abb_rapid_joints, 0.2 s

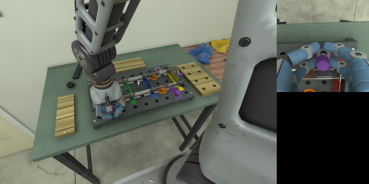R joints -28 8 137 -1 35 -60, 600 161 47, 0 -1 -100, 2 100 -1, 4, tips 18 -12 144, 18 9 143, -18 17 146, -18 -18 146. Torso joints 373. Camera 300 163 461, 64 -23 -73, -34 -94 0
MoveAbsJ [-28.1,8.0,137.4,-0.7,34.9,-60.3], vmax, fine, tool0;
g_MoveTo 4.5;
Set_thumb [18.3,-11.9,143.9];
Set_index [18.4,8.5,143.5];
Set_middle [-18.4,17.2,146.0];
Set_ring [-18.4,-18.0,146.0];
Set_torso [372.7];

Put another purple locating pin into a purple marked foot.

MoveAbsJ [-28.1,8.7,137.6,-0.8,34.0,-60.2], vmax, fine, tool0;
g_MoveTo 4.4;
Set_thumb [18.3,-11.5,144.4];
Set_index [18.4,8.7,143.7];
Set_middle [-18.4,8.1,143.1];
Set_ring [-18.4,-9.1,143.1];
